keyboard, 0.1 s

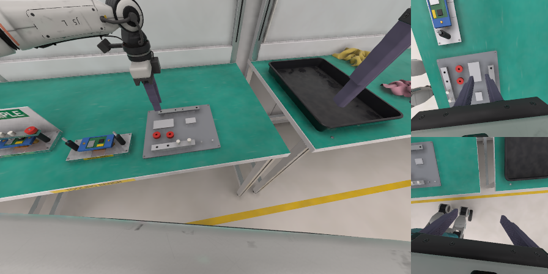R 317 158 198, 0 100 0, 100 0 -6, 128. L -182 344 407, 0 100 -1, -16 1 99, 34. Base. Camera 443, 0 81 59, 100 0 0

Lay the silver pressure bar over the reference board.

L> d15 f11 w13
